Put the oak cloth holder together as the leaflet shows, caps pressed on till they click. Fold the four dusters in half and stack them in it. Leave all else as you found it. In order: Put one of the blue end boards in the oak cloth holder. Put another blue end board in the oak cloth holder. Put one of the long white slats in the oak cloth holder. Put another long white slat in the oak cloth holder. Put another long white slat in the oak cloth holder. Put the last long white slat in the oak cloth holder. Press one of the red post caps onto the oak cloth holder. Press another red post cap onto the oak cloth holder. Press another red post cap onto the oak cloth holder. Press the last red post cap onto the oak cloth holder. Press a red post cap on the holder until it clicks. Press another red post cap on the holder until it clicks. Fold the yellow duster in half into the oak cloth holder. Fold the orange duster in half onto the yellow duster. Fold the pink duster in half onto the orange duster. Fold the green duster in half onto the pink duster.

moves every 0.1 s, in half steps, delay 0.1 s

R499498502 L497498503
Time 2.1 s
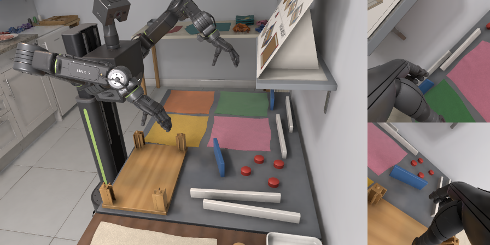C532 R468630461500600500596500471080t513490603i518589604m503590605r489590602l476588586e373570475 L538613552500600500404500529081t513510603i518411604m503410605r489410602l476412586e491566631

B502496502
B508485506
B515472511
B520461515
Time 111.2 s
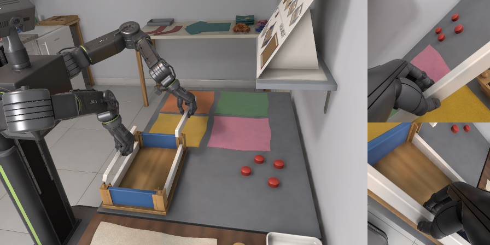C532 R436651455464593508590537478009t513526604i520547606m505548606r492536547l482535543e410571390 L494646505500600499402501521009t513474605i521453606m505451605r492464547l482465543e436581574

R497502500
hold
hold
R498498499
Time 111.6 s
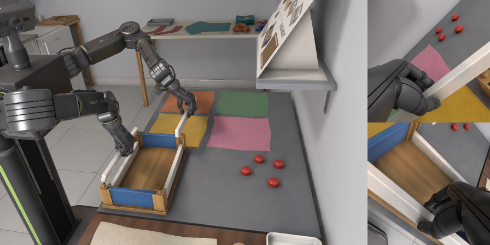C532 R436652455463593508590537477009t513526604i519547605m505548606r492536547l482535543e410572390 L494646505500600499402501521009t513474605i521453606m505451605r492464547l482465543e436581574

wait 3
R498500499
R497502500
R497504500502498501500
R497504500
R498506499503496500500 Lt503481493m500504498
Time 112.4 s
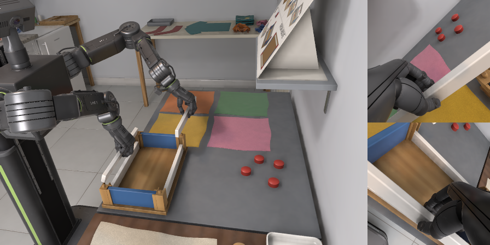C532 R436652455463593508590538478009t513526604i519547605m505548606r492536547l482535543e410572390 L494646505500600499402501521009t513474605i521453606m505451605r492464547l482465543e436581574

R498506499
R500504500
R501502498
R503500500
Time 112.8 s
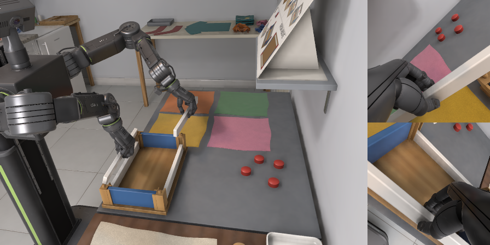C532 R436654455463593508590538480009t513526604i519547605m505548606r492536547l482535543e410573389 L494646505500600499402501521009t512473605i521453606m505451605r492464547l482465543e436581574

R501500498
R501500498
R501500498
R501500498
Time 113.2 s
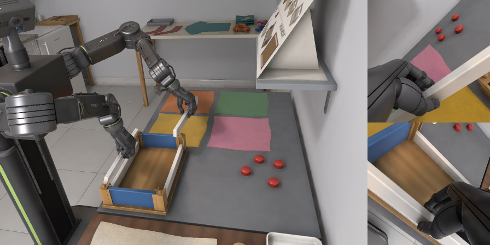C532 R436654455463593508590538480009t513526604i519547605m505548606r492536547l482535543e411573389 L494646505500600499402501521009t512473605i521453606m506451605r492464547l482465543e436581574

R501498498 Lt505481494m500505498
hold
R500498500
hold
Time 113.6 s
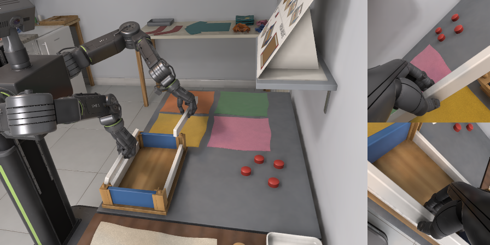C532 R437654455463593508590538480009t513526604i519547605m505548606r492536547l482535543e411574389 L494646505500600499402501521009t512473605i521453606m506451605r492464547l482465543e436581574

hold
R498500499500500497500
R497500500499500494500t502517494
R496500499499500492500 Lt506480493m499505498
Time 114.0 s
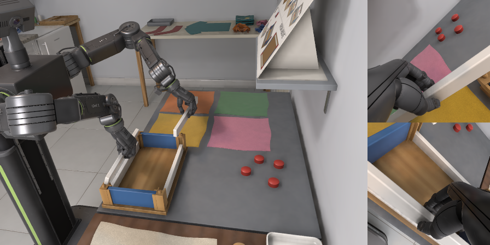C532 R437654455464593508591537480009t513526605i519547605m505548606r492536547l482535543e411574389 L494646505501600499402501521009t513473605i521453606m506451605r492464547l482465543e436581574

R496500499498498490500
R496500499498500490500
R494500501497500488500
R494500501497500488500
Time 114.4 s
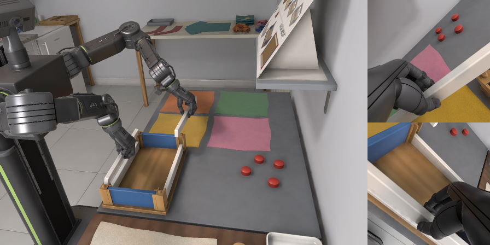C532 R437654455469595507593532480009t512526604i519547605m505548605r492536547l482535543e411573390 L494646505500600499402501521009t513474605i521453606m505451605r492464547l482465543e436581574

R494500501497500488500
R494500501499500489500
R494500501499500489500
R494500501499500489500
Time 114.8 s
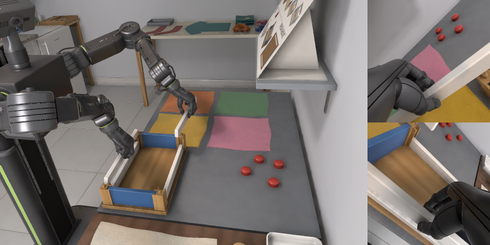C532 R437654455476597505595525479009t512526604i519547605m505548605r492536547l482535543e411573390 L494646505500600499402501521009t513474605i521453606m505451605r492464547l482465543e436581574

R494500501497500488500e504494508
R494500501497500488500
R494500501497500488500
R496502499498500490500i499490496
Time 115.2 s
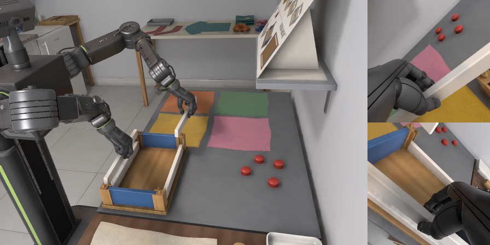C532 R436655455484599504596517479009t512526604i519547605m505548605r492536547l482535543e411572391 L494646505500600499402501521009t513474605i521453606m505451605r492464547l482465543e436581574

R493504499498500490500
R494504501499500489500e506496512
R494504501497500488500
R494502501497498488500e507486521
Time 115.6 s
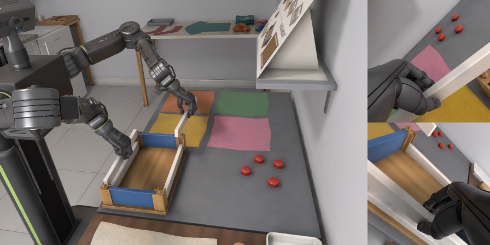C532 R436656455491600503597510479009t513526604i521547605m505548605r492536547l482535543e412572393 L494646505500600499402501521009t513474605i521453606m505451605r492464547l482465543e436581574

R494504501497500488500e508484522
R494504501498500490500e507484521 Lt504481493
R494504501499500492500e505486522
R496502499498500493500
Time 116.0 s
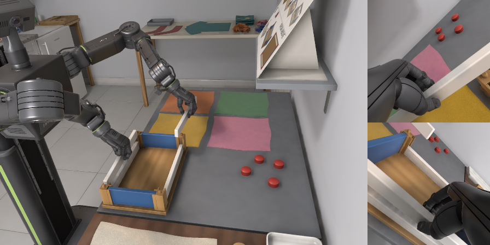C532 R436657455498600501598503479009t513526604i521547605m505548605r492536547l482535543e414570397 L494646505500600499402501521009t513474605i521453606m505451605r492464547l482465543e436581574

Re502484520
hold
hold
hold
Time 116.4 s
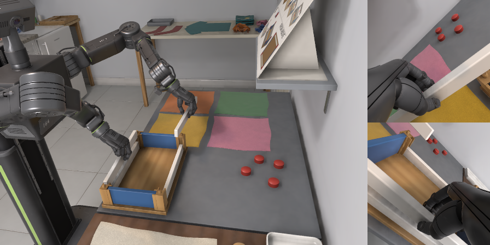C532 R435657455500600500598500479009t513526604i521547605m505548606r492536547l482535543e414567400 L494646505500600499402501521009t513473605i521453606m505451605r492464547l482465543e436581574

R496502499
R496504499
R497508500498498499500
R497510500497498500500
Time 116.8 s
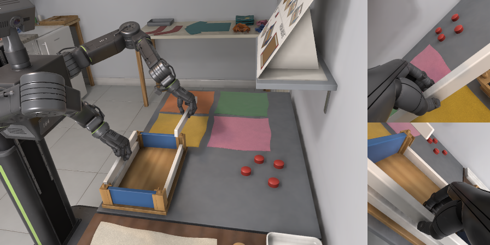C532 R435657455500600500598500479009t513526604i521547605m505548606r492536547l482535543e414568400 L494646505500600499402501521009t513473605i521453606m505451605r492464547l482465543e436581574

R497512500
R497512500497500500500
R497510500
R497508500497500500500
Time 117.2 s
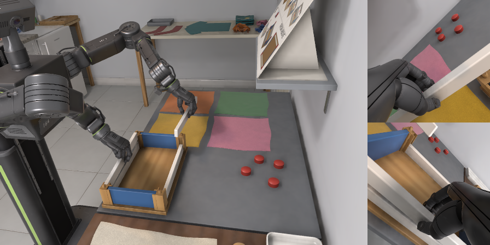C532 R435659455500600499598500479009t513526604i521547605m505548606r492536547l482535543e416569401 L494646505500600499402501521009t513473605i521453606m505451605r492464547l482465543e436581574

R497506500
hold
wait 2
Rt501509497i498494498m500496498
R496500499t499500500i500499500m500499500
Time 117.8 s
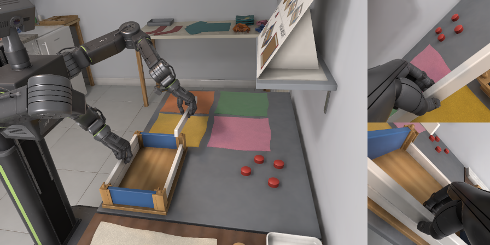C532 R435661455499600497598500479010t513526604i521548606m506549606r492536547l482535543e417570402 L494646505500600499402501521009t513473605i521453606m505451605r492464547l482465543e436581574

Rt500499500i500501500m500501500
Rt500498500i500502500m500502500
R498500499t500498500
Rt500497500i500502500m500502500
Rt500492500i500510499m500510499r500500502l500499503
Rt500491500i500512499m500512499r500499503
Rt500494500i499510500r500499506l501498505
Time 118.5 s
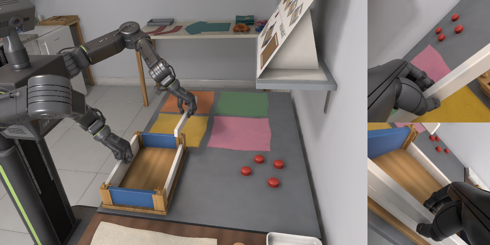C532 R435661455499600497598500479018t513522604i521552606m506553606r492536547l482535543e417570402 L494646505500600499402501521009t513473605i521453606m505451605r492464547l482465543e436581574

Rt500498500r500499505l500499502
hold
Rl500500501
Rr500500502
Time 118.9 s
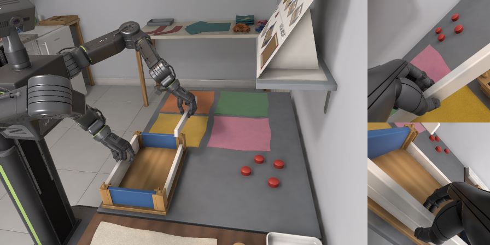C532 R435661455499600497598500479034t512516604i520562606m506563605r492534554l482533548e417570402 L494646505500600499402501521009t513473605i521453606m505451605r492464547l482465543e436581574

hold
Rl500500501
Rl500500501
Rl500500501
Rl501500502
R498490499
R498472499501500498500e488476496
R501454493504498498500t500495500i500506500m499505500
